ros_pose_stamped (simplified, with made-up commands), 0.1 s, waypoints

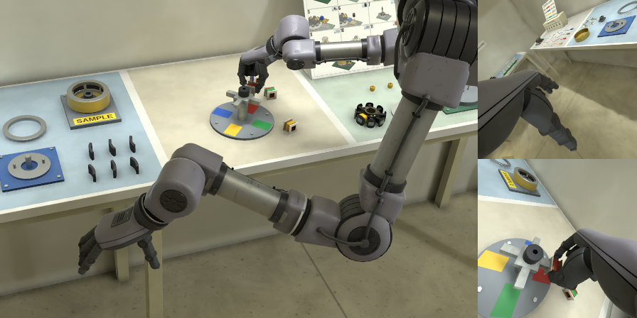R 367 -438 83, 0 0 -100, 86 -51 0, 9, tips 15 30 124, 22 63 125, 5 45 63, -12 43 56, -28 40 51. L 518 346 188, 0 0 -100, -100 0 0, 96, tips 15 12 123, 26 -105 124, 5 -106 125, -16 -106 122, -40 -102 103. Base. Camera 248 1218 1131, 7 -78 -62, -99 -13 5
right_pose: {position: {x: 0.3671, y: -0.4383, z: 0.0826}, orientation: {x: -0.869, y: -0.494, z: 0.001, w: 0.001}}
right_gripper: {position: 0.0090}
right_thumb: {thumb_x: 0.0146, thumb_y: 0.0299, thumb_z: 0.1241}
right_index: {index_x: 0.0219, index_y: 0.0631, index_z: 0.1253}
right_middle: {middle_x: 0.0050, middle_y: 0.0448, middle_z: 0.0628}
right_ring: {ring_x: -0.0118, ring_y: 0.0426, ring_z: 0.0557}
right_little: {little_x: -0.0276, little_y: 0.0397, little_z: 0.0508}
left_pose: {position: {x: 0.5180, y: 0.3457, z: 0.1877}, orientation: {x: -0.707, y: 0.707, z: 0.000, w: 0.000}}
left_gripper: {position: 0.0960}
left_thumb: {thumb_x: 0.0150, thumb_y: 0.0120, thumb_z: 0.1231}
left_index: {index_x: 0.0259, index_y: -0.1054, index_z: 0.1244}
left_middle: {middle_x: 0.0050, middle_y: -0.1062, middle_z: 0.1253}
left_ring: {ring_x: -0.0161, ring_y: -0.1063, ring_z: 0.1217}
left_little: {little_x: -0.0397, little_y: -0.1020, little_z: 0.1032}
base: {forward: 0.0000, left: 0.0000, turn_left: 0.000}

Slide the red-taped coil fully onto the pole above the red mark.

right_pose: {position: {x: 0.3691, y: -0.4338, z: 0.0830}, orientation: {x: -0.870, y: -0.494, z: 0.001, w: 0.001}}
right_gripper: {position: 0.0000}
right_thumb: {thumb_x: 0.0189, thumb_y: 0.0495, thumb_z: 0.1176}
right_index: {index_x: 0.0199, index_y: 0.0440, index_z: 0.1182}
right_middle: {middle_x: 0.0050, middle_y: 0.0449, middle_z: 0.0628}
right_ring: {ring_x: -0.0116, ring_y: 0.0424, ring_z: 0.0561}
right_little: {little_x: -0.0274, little_y: 0.0398, little_z: 0.0507}
base: {forward: -0.0001, left: 0.0000, turn_left: 0.001}
